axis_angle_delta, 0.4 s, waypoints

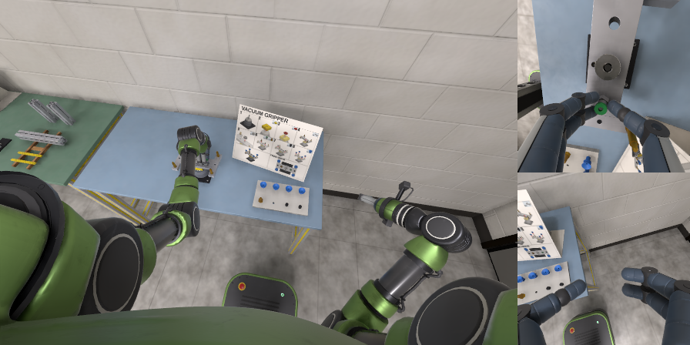R 443 -330 332, 59 -13 -80, -20 -98 1, 44, tips 0 -31 129, 12 30 131, -12 30 131. L 629 368 131, -10 0 -100, 99 2 -10, 11, tips 0 14 145, 12 -15 146, -12 -14 146. Base. Camera 101 12 969, 51 9 -85, 18 -98 0

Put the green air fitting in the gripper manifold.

right position: 0.0 0.0 0.0; gripper: 4.4; thumb: 0.0 0.0 0.0; index: 0.0 0.0 0.0; middle: 0.0 0.0 0.0
left position: 0.0 0.0 -0.1; rotation: 0.01 -0.03 -1.00 8.9; gripper: 0.0; thumb: 0.0 -0.9 -0.4; index: 0.0 0.8 -0.3; middle: 0.0 0.8 -0.3
